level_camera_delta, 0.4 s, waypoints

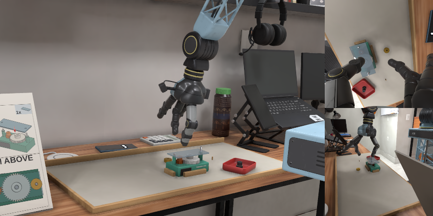R 69 291 1310, -17 98 9, -30 -14 95, 64, tips 0 -51 176, 30 124 157, 0 36 178, -30 124 157. Base. Camera 422, 1 16 99, 100 -5 0

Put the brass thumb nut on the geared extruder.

R487507518502438491475t500518500i500500500m500492500r500500500 B500500500
